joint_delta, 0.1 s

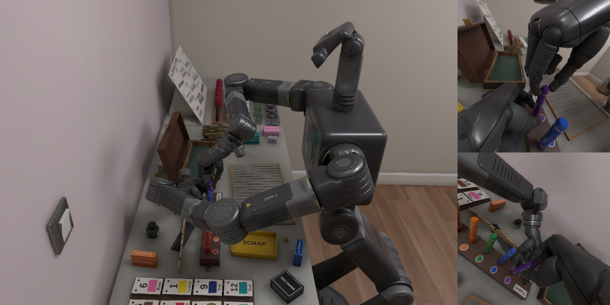R joints 82 34 -91 131 43 -91 90, 384 -61 152, 0 0 -100, 99 12 0, 7, tips 15 32 124, 16 64 125, 7 44 71, -10 40 63, -21 40 56. L joints 66 7 -80 52 124 -84 -37, 386 -61 71, -74 -1 -67, -1 100 1, 2, tips 15 -33 124, 17 -58 126, 6 -44 65, -10 -41 57, -22 -41 52. Torso joints 312. Base. Camera 310 999 980, 1 -83 -56, -100 -2 2

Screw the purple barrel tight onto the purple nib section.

R500500500500500500500497t489503500i510496500m500500503r500500502l501500501 L500500500499500500500498t501488496i502513496m500499498r500500500l500499499
